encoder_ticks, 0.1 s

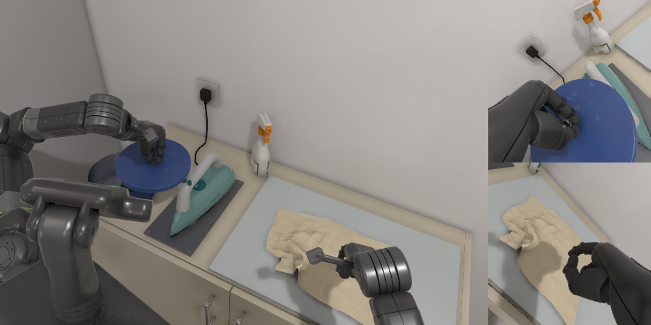R joints 118 77 -84 119 -89 77 -155, 449 -301 141, -5 -2 -100, 94 34 -5, 0, tips 33 78 94, 28 110 122, 5 40 64, -10 38 59, -22 37 55. L joints 125 62 -77 125 85 -99 68, 430 241 208, 0 0 -100, -99 -13 0, 4, tips 15 -38 124, 21 -51 125, 3 -63 124, -12 -52 121, -27 -54 109. Torso joints 173. Camera -12 -327 836, 62 41 -68, 58 -81 4
3390,2919,1096,3406,1038,2928,283,0,33,78,94,28,110,122,5,40,64,-10,38,59,-22,37,55,3476,2751,1170,3473,3017,922,2827,4,15,-38,124,21,-51,125,3,-63,124,-12,-52,121,-27,-54,109,173

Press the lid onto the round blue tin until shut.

3389,2919,1095,3406,1038,2928,282,0,33,78,95,29,110,121,5,40,65,-10,38,59,-22,37,55,3463,2847,1183,3462,3009,927,2730,0,15,-55,117,21,-48,123,5,-50,119,-12,-52,121,-27,-54,109,174
